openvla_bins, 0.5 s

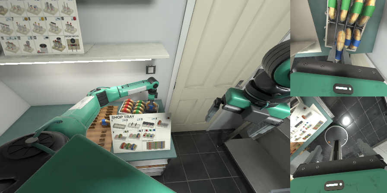R 271 91 319, 0 73 68, 90 30 -32, 110. L 55 57 854, 0 74 67, 20 -66 72, 17. Base. Head 26 43. Camera 810, 0 -73 -68

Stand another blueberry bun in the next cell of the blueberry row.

128 128 128 128 128 128 255 128 167 164 125 129 127 73 128 128 128 128 128
